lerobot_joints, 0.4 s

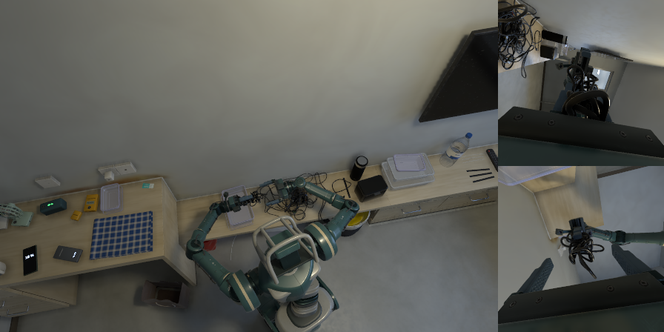R joints 24 60 -30 108 141 -45 103, 454 -153 306, 26 96 -7, -97 26 1, 110. L joints 86 20 -116 71 28 62 147, 478 -77 301, -27 -96 8, 3 8 100, 33. Torso joints 150. Base. Camera -240 236 1998, 46 -21 -86, -52 -85 -7
{"right_j1.pos": 24.1, "right_j2.pos": 59.6, "right_j3.pos": -30.4, "right_j4.pos": 107.8, "right_j5.pos": 141.2, "right_j6.pos": -45.3, "right_j7.pos": 102.6, "right_grip.pos": 100, "left_j1.pos": 86.5, "left_j2.pos": 19.7, "left_j3.pos": -116.2, "left_j4.pos": 70.8, "left_j5.pos": 28.2, "left_j6.pos": 61.9, "left_j7.pos": 146.7, "left_grip.pos": 30, "t1.pos": 150.2, "forward.pos": 0.0, "left.pos": 0.0, "turn_left.pos": 0.0}

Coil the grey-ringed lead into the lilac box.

{"right_j1.pos": 26.3, "right_j2.pos": 58.5, "right_j3.pos": -32.2, "right_j4.pos": 106.3, "right_j5.pos": 141.6, "right_j6.pos": -47.0, "right_j7.pos": 106.0, "right_grip.pos": 100, "left_j1.pos": 86.5, "left_j2.pos": 19.8, "left_j3.pos": -116.1, "left_j4.pos": 70.8, "left_j5.pos": 28.1, "left_j6.pos": 61.9, "left_j7.pos": 146.3, "left_grip.pos": 25, "t1.pos": 150.2, "forward.pos": 0.0, "left.pos": 0.0, "turn_left.pos": 0.0}
